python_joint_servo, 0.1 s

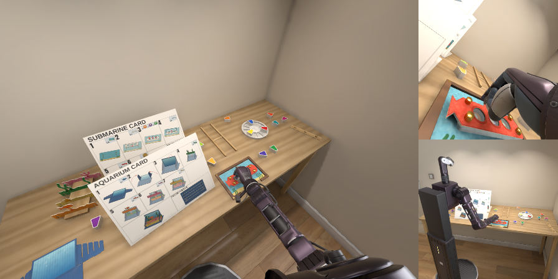R joints -1 26 -14 80 -10 -3 41, 515 -232 46, 57 12 -81, 82 2 58, 0, tips 18 36 68, 15 35 103, 5 37 62, -8 33 56, -19 33 51. Torso joints 801. Base. Camera 128 -19 724, 69 -14 -71, -21 -98 0
arm.servo_j([-0.013, 0.446, -0.239, 1.396, -0.177, -0.044, 0.718])
arm.gripper.move(0.000)
arm.move_thumb(0.018, 0.036, 0.068)
arm.move_index(0.015, 0.035, 0.103)
arm.move_middle(0.005, 0.037, 0.062)
arm.move_ring(-0.008, 0.033, 0.056)
arm.move_little(-0.019, 0.033, 0.051)
torso.move(0.801)
base.move(0.000, 0.000, 0.000)

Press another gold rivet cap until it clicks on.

arm.servo_j([0.062, 0.538, -0.287, 1.269, -0.118, 0.043, 0.765])
arm.move_thumb(0.018, 0.037, 0.067)
arm.move_index(0.014, 0.039, 0.105)
